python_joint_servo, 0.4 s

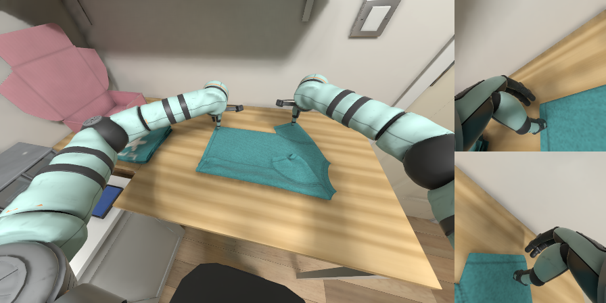R joints 95 29 -75 53 76 -74 82, 732 -88 43, 5 0 -100, 99 -15 5, 36, tips 13 15 105, 18 63 105, 3 64 105. L joints 80 51 -61 89 76 -106 116, 646 216 43, 4 2 -100, -87 -50 -5, 36, tips 12 -15 105, 18 -63 105, 3 -64 106. Torso joints 188. Base. Camera 179 24 442, 62 21 -76, 26 -96 -5
right.servo_j([1.659, 0.514, -1.304, 0.925, 1.329, -1.299, 1.427])
right.gripper.move(0.036)
right.move_thumb(0.013, 0.015, 0.105)
right.move_index(0.018, 0.063, 0.105)
right.move_middle(0.003, 0.064, 0.105)
left.servo_j([1.390, 0.891, -1.058, 1.557, 1.329, -1.852, 2.032])
left.gripper.move(0.036)
left.move_thumb(0.012, -0.015, 0.105)
left.move_index(0.018, -0.063, 0.105)
left.move_middle(0.003, -0.064, 0.106)
torso.move(0.188)
base.move(0.000, 0.000, 0.000)

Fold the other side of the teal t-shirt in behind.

right.servo_j([1.656, 0.500, -1.316, 0.906, 1.308, -1.314, 1.484])
right.move_thumb(0.012, 0.016, 0.105)
right.move_index(0.018, 0.064, 0.105)
right.move_middle(0.003, 0.063, 0.105)
left.servo_j([1.421, 0.823, -1.092, 1.488, 1.388, -2.010, 2.267])
left.move_thumb(0.013, -0.016, 0.105)
left.move_middle(0.003, -0.063, 0.106)
